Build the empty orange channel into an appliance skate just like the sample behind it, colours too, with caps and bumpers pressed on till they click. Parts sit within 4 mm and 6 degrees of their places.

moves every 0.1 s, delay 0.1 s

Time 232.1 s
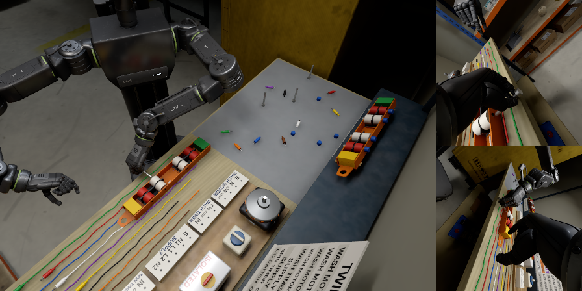C553 R384693349537588471580486559031t513510605i513569606m505537562r492533555l482532550e316652411 L428713387506600495561500579003t512470605i520454605m505455605r491464547l482465543e505640432

hold
L502500500499503499500
L503500499499506499500
L504499498499506499500
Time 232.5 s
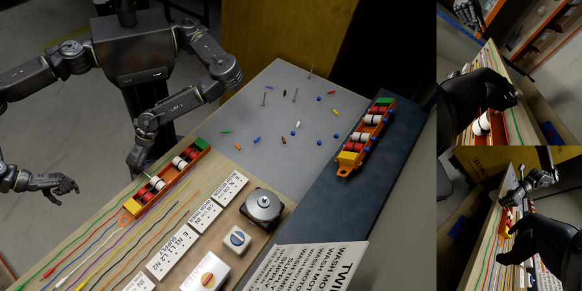C553 R384693349537588471580486559031t513510605i513569606m505537562r492533555l482532550e316652411 L428713387507600494563500578003t511470605i520454605m505454605r491464547l482465543e505640432

L505499498499504499500
L506499497
L506499497
hold
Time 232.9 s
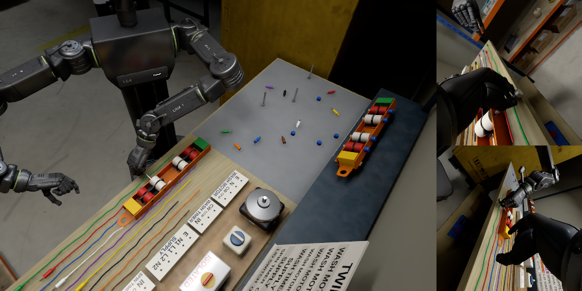C553 R384693349537588471580486559031t513510605i513569606m505537562r492533555l482532550e316652411 L430713386508599493566500575003t512470605i520454605m505454605r491464547l482465543e506639432

hold
L504500499500500500500
hold
hold
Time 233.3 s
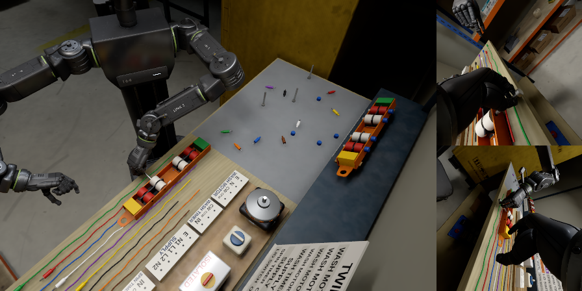C553 R384693349538588471580486559031t513510605i513569606m505537562r492533555l482532550e316652411 L430713386507599493566500575003t512470605i520454605m505454605r491464547l482465543e506639433

hold
L502500500499498499500
L501500500499497499500
L501500501499496499500
L502499501498496499500t498487496i499504499m499509495
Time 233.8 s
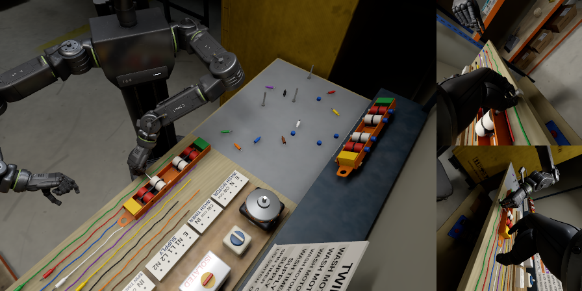C553 R384693349537588471580486559031t513510605i513569606m505537562r492533555l482532550e316652411 L430713386508599493565500576003t512470605i520454605m505454605r491464547l482465543e506639432

hold
L503499500499498499500
L504500499
L504500498
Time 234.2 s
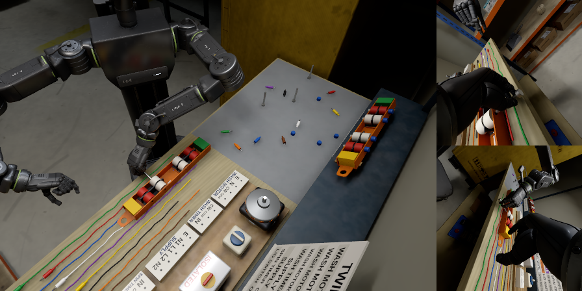C553 R384693349538588471580486559031t513510605i513569606m505537562r492533555l482532550e316652411 L430713386509599492563501578004t512471605i520455605m504454605r491464547l482465543e506640432

L504500498
hold
hold
L502500500e498498499
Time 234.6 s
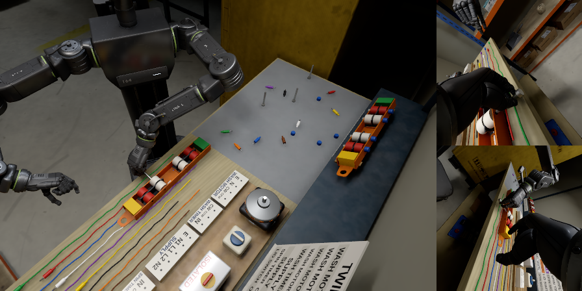C553 R384693349538588471580486559031t513510605i513569606m505537562r492533555l482532550e316652411 L430713386509599492563500578003t512471605i520455605m504454605r491464547l482465543e506640432

L501500502e498498499
L499499503e495497498
L499499503e498500499
L499499503e498500499
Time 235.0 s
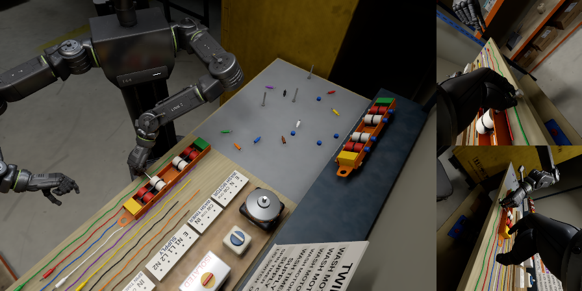C553 R384693349537588471580486559031t513510605i513569606m505537562r492533555l482532550e316651411 L430713386510599492562500578003t511471605i520455605m504454605r491464547l482465543e505639432

Le498500499
hold
hold
hold
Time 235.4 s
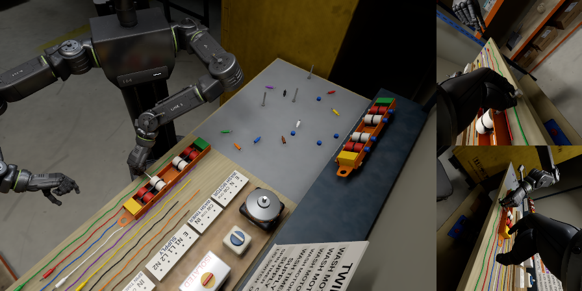C553 R384693349537588471580486559031t513510605i513569606m505537562r492533555l482532550e316651411 L429713386510599492562500578003t511471605i520455605m504455605r491464547l482465543e505639432

hold
L499500501499499499500
L499500501497499497500
hold
hold
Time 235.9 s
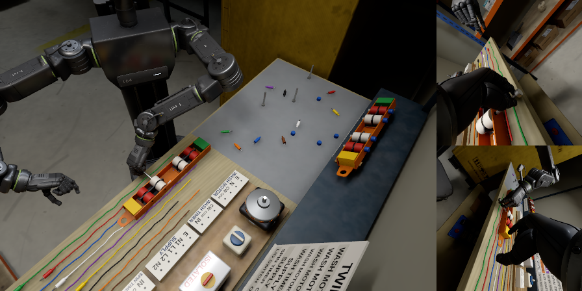C553 R384693349537588471580486559031t513510605i513569606m505537562r492533555l482532550e316651411 L429713386512599490562500579003t511471605i520455605m504455605r491464547l482465543e504639431

L501500500
L502499500
L503499499
L503499499
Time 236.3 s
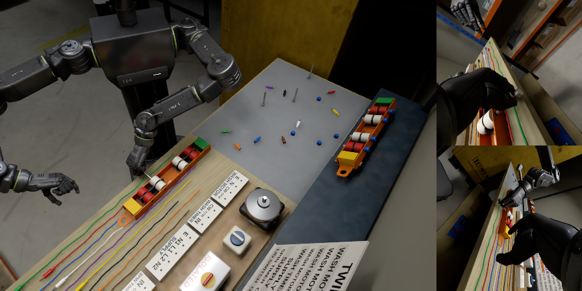C553 R384693349537588471580486559031t513510605i513569606m505537562r492533555l482532550e316651411 L429713386512599490562500579003t511471605i520455605m504455605r491464547l482465543e504639431

L503499499
L503499499
hold
hold
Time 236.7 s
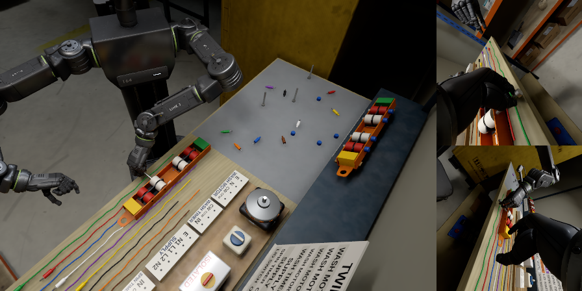C553 R384693349537588471580486559031t513510605i513569606m505537562r492533555l482532550e316651411 L430713385512599490562501579003t511471605i520455605m504455605r491464547l482465543e504639432

hold
hold
L505500498
L510500494
L514500490t500486495i498504498
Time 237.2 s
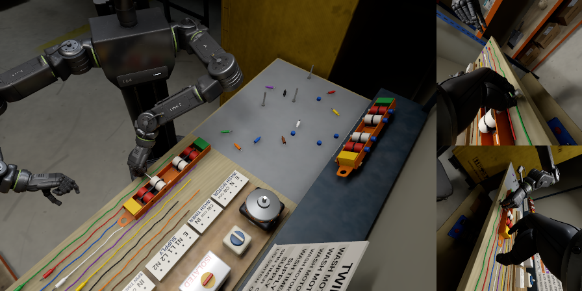C553 R384693349537588471580486559031t513510605i513569606m505537562r492533555l482532550e316651411 L431713384512599490562500579003t511471605i520455605m504455605r491464547l482465543e505639432

L516499489t500490497i499503499m500506497
L516499488t500497499i500501500m500502499
L515499490t500501500i501500500m500499500
L511499493t500501500i500499500m500499500
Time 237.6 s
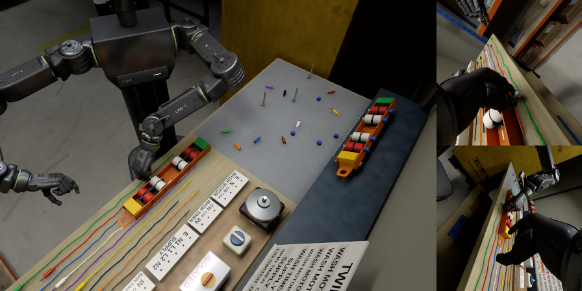C553 R384693349537588471580486559031t513510605i513569606m505537562r492533555l482532550e316651411 L436713380512599490562500579005t511472605i520454605m504454605r491464547l482465543e507638433

Lt500502500i500498500m500498500
Lt500502500i500497500m500498500
Lt500505500i500494500m500494500r500501501l500500501
Lt501506499i500492500m500492500
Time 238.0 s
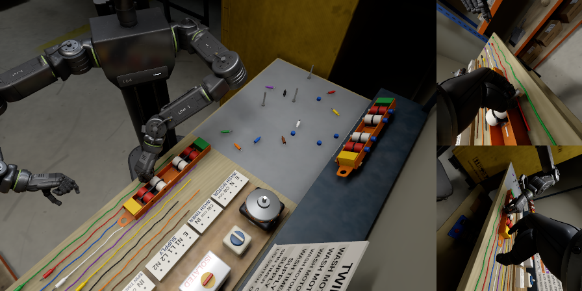C553 R384693349537588471580486559031t513510605i513569606m505537562r492533555l482532550e316651411 L437713379512599490562500579011t511475605i520451605m504451605r491464547l481465543e508638433

Lt501504499m501493500r500502505l501502504
Lt501501499i500496500r500501504l501503504
Lt501500500l501501504
Lr500500502l500500503
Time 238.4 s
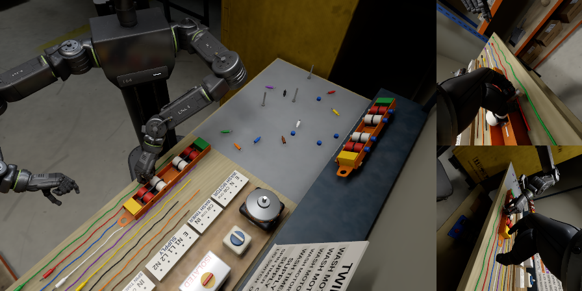C553 R384693349537588471580486559031t513510605i513569606m505537562r492533555l482532550e316651411 L438713379512599490562501579022t512478604i520444605m505444605r491466552l482467548e508638433

hold
L500498501t500501500i500498500m500498500r500500502
L500490501l500500501
L502480501m500499500r500500502e500484503
L512474497499500499500
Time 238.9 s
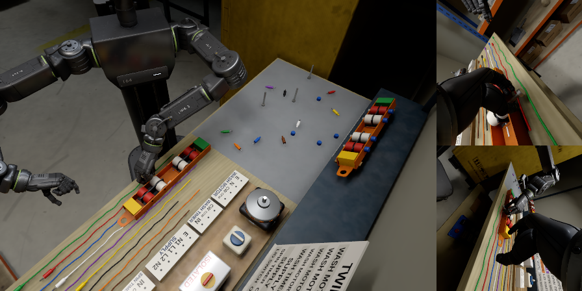C553 R384693349537588471580486559031t513510605i513569606m505537562r492533555l482532550e316651411 L437711379512599490562501579024t512479604i520442605m505442605r491466554l482467550e508637434

L525473494498500497500
L542476499496500495500r500500501
L555479509495500494500e535480530
L563483521494500493500e542483538
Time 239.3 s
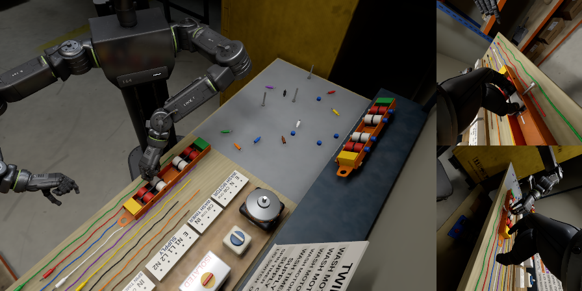C553 R384693349538588471580485559031t513510605i513569606m505537562r492533555l482532550e316652411 L448703378516598486562501579024t512479604i520442605m505442605r491466555l482467550e514630439

L566486530494500493500e545486545
L565489537495500492500
L564492541495500492500
L563494544495500492500
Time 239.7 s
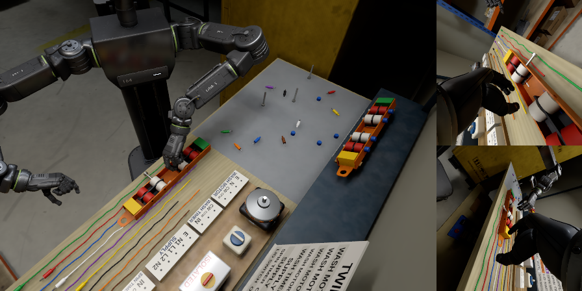C553 R384693349538588471580486559031t513510605i513569606m505537562r492533555l482532550e316651411 L469699388524595480562501579024t512479604i520442605m505442605r491466555l482467550e529626455

L562495545495500492500
L561496547495500492500e541521575
L560497548495500492500e536529581
L560497549494500492500e529536589
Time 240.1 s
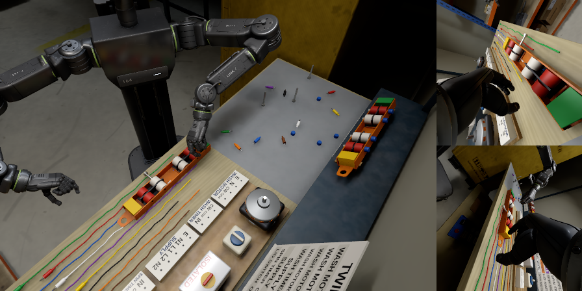C553 R384693349538588471580486559031t513510605i513569606m505537562r492533555l482532550e316651411 L488697401531591474562501578024t512479604i520442605m505442605r491466556l482467550e542631478

L560498549494500492500e520538595
L558499550494500492500e509542598
L557499551495500492500
L557500552495500492500
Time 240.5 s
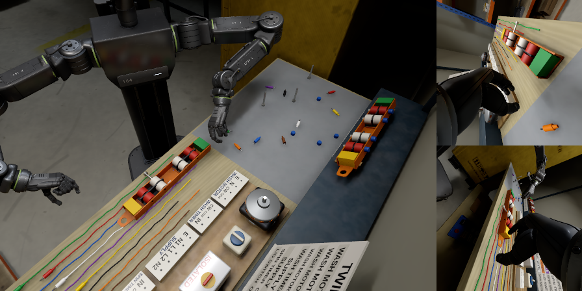C553 R384693349538588471580486559031t513510605i513569606m505537562r492533555l482532550e316652411 L507697416538586467563502578024t512479604i520442605m505442605r491466556l482467550e547644508

L557501552495500492500
L557502552495500492500
L556502553494499491500
L556503554494499491500
